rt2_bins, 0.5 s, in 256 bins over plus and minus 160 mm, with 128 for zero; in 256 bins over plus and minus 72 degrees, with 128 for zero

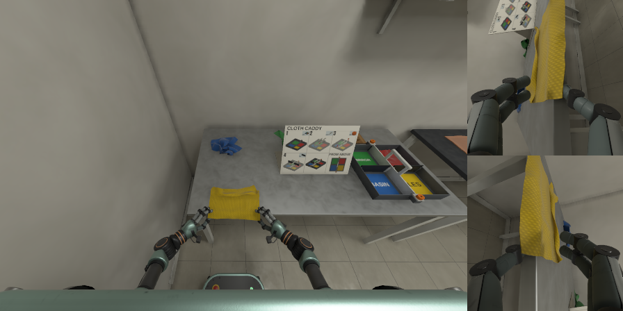R 427 -127 817, 71 67 -23, 31 0 95, 42, tips 0 -30 146, 12 29 147, -12 29 147. L 427 125 816, 70 -67 -24, -31 1 -95, 42, tips 0 30 146, 12 -29 147, -12 -29 147. Base. Head 0 49. Camera 130 0 1610, 66 0 -75, 0 -100 0

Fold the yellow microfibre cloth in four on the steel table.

0 126 128 126 128 128 128 194 128 133 128 128 123 128 128 123 128 128 127 126 128 128 128 197 128 120 126 128 135 127 128 134 127 128 128 128 128 128
